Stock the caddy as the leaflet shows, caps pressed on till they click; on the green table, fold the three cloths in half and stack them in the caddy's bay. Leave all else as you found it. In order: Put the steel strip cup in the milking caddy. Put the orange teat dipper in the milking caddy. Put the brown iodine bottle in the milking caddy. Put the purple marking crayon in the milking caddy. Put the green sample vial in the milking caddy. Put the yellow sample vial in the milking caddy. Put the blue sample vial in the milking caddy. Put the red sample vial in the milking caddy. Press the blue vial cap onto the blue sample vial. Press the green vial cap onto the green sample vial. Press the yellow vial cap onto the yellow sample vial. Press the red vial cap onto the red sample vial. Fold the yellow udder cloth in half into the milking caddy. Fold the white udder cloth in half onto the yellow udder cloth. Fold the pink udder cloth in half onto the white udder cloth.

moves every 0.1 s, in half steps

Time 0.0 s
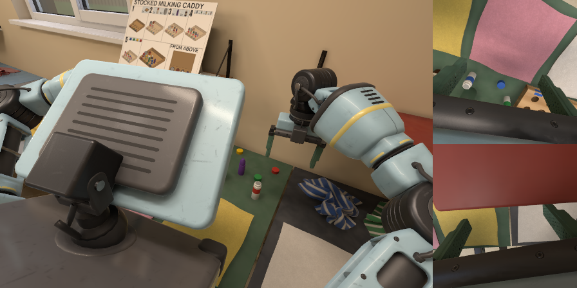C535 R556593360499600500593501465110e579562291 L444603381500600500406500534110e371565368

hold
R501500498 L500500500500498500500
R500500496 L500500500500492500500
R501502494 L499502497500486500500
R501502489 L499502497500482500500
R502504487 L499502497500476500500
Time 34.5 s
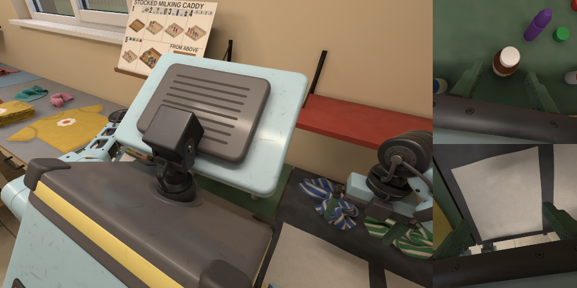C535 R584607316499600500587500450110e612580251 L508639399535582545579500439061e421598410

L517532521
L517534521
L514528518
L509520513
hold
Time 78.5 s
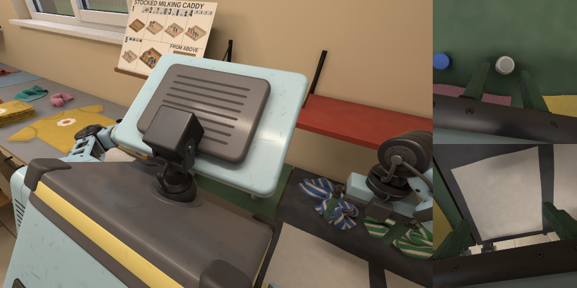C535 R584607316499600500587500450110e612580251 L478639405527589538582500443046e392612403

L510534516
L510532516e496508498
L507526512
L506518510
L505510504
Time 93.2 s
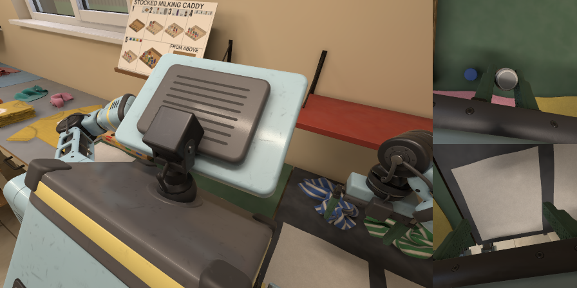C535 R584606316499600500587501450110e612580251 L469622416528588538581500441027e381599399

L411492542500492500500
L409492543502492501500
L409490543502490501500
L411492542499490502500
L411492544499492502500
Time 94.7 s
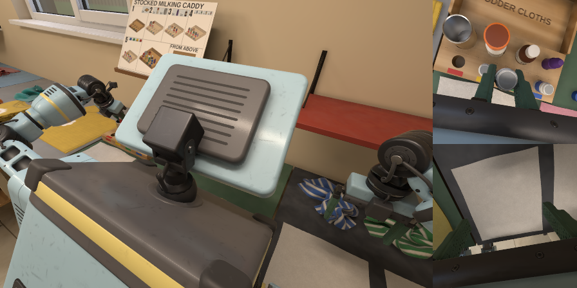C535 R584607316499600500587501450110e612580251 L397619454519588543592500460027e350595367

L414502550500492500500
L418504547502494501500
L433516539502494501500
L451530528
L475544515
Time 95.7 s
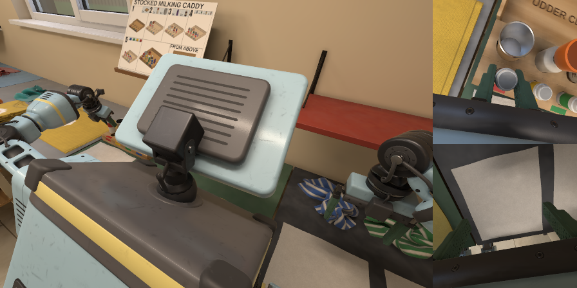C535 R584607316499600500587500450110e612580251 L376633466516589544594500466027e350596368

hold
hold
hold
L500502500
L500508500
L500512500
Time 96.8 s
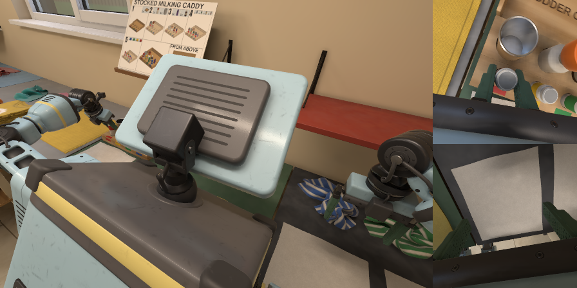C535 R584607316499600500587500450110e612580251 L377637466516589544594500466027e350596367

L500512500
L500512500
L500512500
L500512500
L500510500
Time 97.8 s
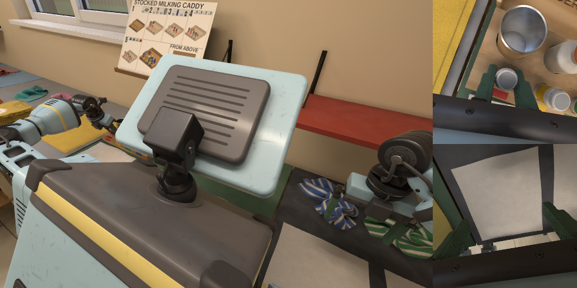C535 R585607316499600500587501450110e612580251 L377643466516588544594500466027e350596367

L500512500
L500500500
hold
hold
hold
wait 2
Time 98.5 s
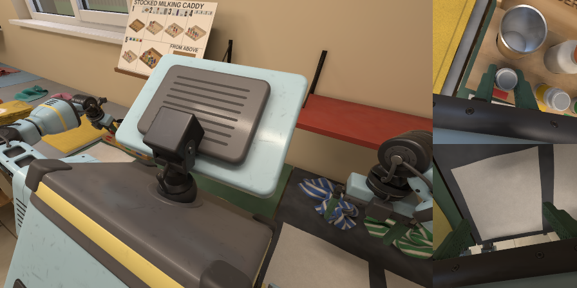C535 R585607316499600500587500450110e612580251 L377643466516589544594500466027e350596367

L500500500501500498516
hold
L498500499
hold
hold
hold
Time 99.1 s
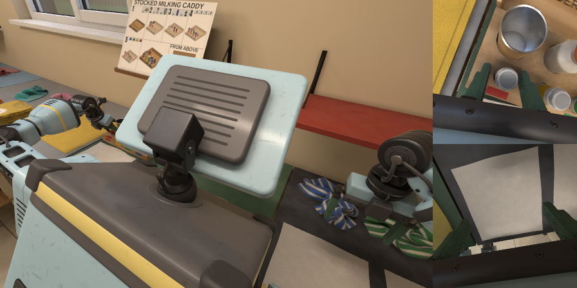C535 R584607316499600500587500450110e612580251 L377643466516588544594500466043e350596367

L498490495
L496478489
L493462481
L493452477
L495444469
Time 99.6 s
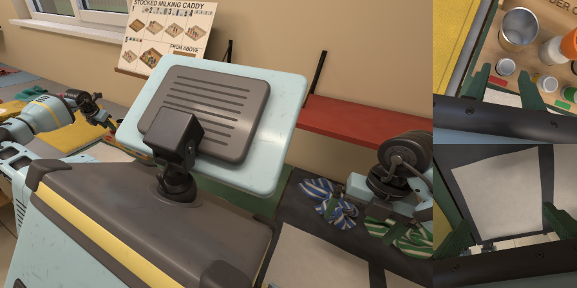C535 R584607316499600500587500450110e612580251 L375635462516588544594500466043e348594363

L506442463499502502503
L538460458497504501500
L570482456497508501503
L586494454496508500500
L590494454496508500500e503506508
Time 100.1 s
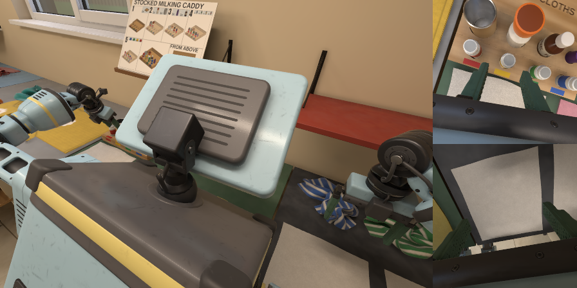C535 R585607316499600500587500450110e612580251 L390626449517589542592500461049e346592359

L591500452495508502500e505510513
L590504454495506502500
L590506454495506502500
L590508454495506502500
L588508453495506502500
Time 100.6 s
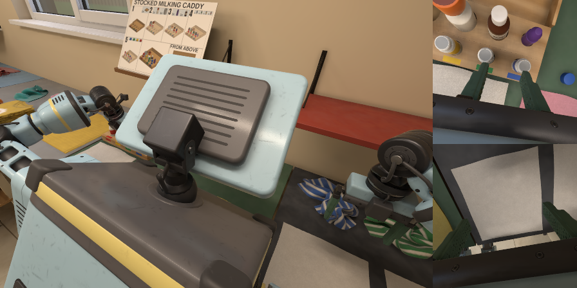C535 R584607316499600500587500450110e612580251 L415627437517591537590500456049e349594365

L588508453495506502500
L588508453495506502500
L590508454493506501500
L590508454493506501500
L587512457495506502500e551518562
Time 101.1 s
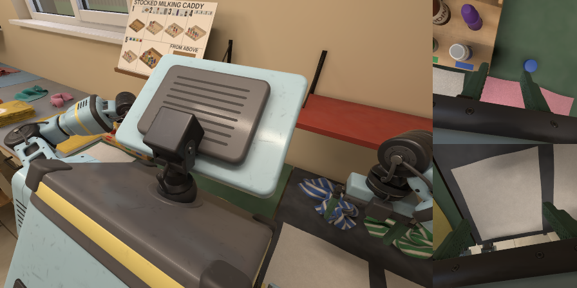C535 R584607316499600500587500450110e612580251 L439630424518593531587500451049e359600380

L571530467
L553550476
L536558484
L527552490498502499500
L520542494
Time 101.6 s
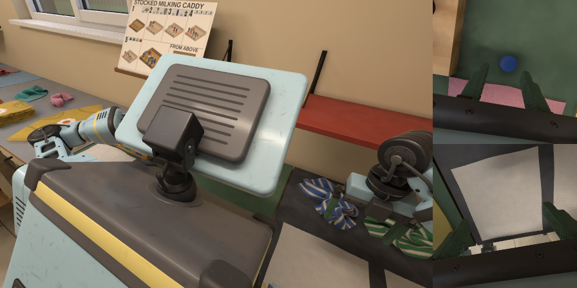C535 R584607316499600500587500450110e612580251 L451642419518594529587499450049e367605388

L515528496500500500500
L508514497
hold
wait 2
L499504502
L501510503
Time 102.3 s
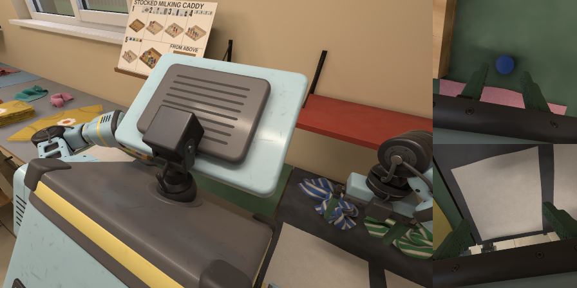C535 R584607316499600500587500450110e612580251 L452645419517594530587500450049e368606389

L503512504
L503512504
L501510503
L501510503
L503510504
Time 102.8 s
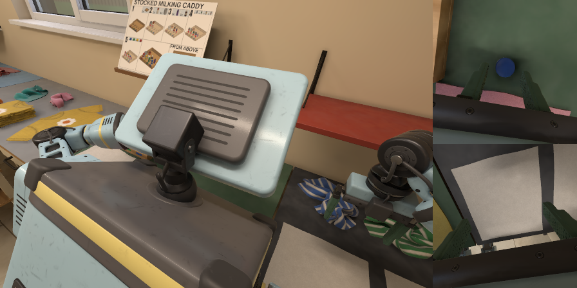C535 R584607316499600500587500450110e612580251 L452648420517594530587500450049e368607389

L503512504500500500497
L503512504
L501510503
L501510503
L501512503
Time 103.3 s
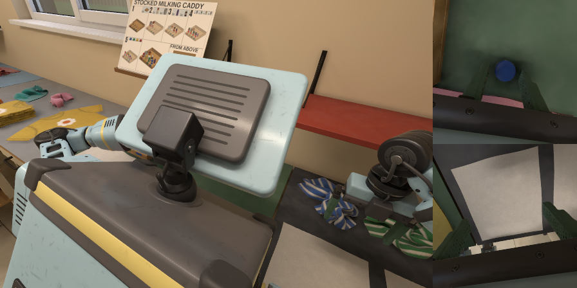C535 R584607316499600500587500450110e612580251 L453651421517594530587500450046e369608389

L503512504
L503510504
L503510504
L502508501
L502504501
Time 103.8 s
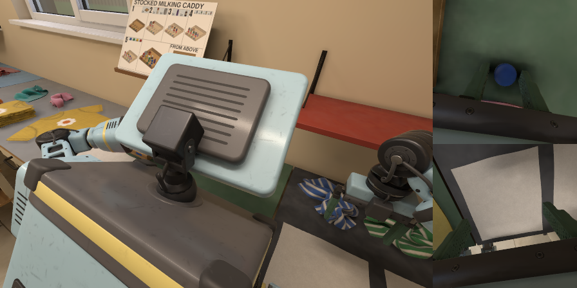C535 R584607316499600500587501450110e612580251 L454654421517594530587500450046e369609390

L500500500
hold
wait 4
L500500500500500500460
L500500500500500500460
L500500500500500500461
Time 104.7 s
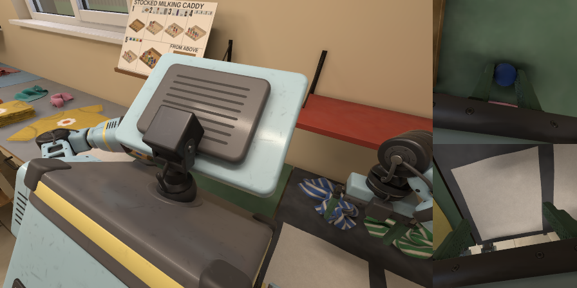C535 R584607316499600500587500450110e612580251 L453654421517594530587500450032e369609389

hold
hold
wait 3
L500488500
L498476499
L495462502
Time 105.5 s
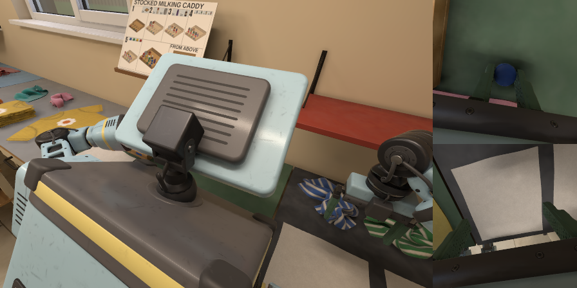C535 R584607316499600500587500450110e612580251 L453651421517594530587500450031e369609390

L489452504
L478442509
L463434513
L450430516
L447430519
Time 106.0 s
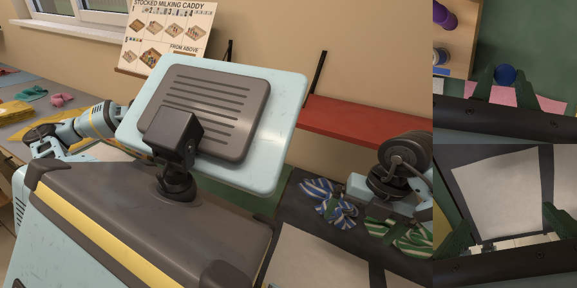C535 R584607316499600500587501450110e612580251 L444633425518594530587500450031e365603386

L441446523500498500500
L437468526
L441486527500496500500
L449494524
L460498519499496502500
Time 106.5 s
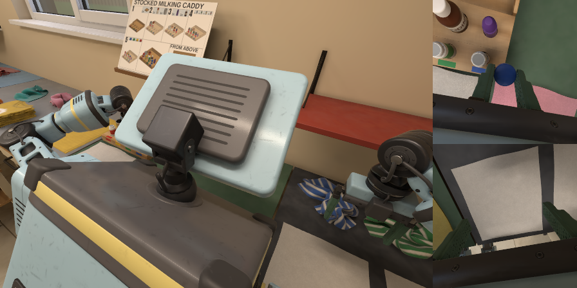C535 R584607316499600500587501450110e612580251 L430627431517594530588499452031e357598378

L472500513
L486500507
L495500502
hold
hold
L490506513
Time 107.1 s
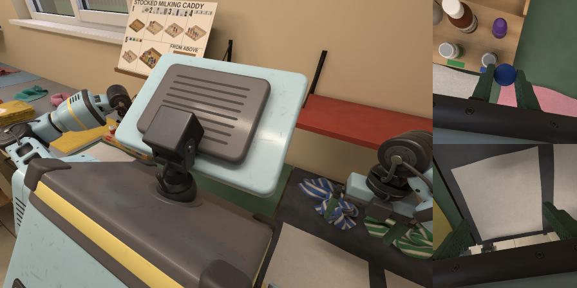C535 R584607316499600500587501450110e612580251 L426626432516594530588500453031e356598376

L479514526
L477520529
L482522525
L489514515
hold
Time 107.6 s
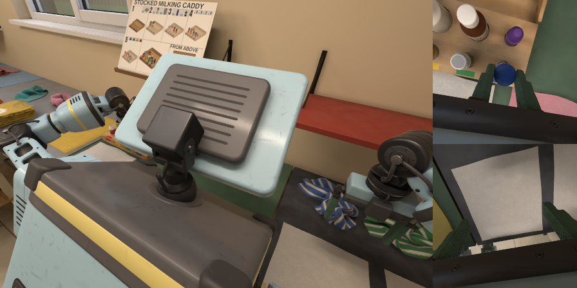C535 R584607316499600500587500450110e612580251 L422631438516594530588500453031e355598375

hold
hold
L500502500
L500504500
L500506500
L500508500
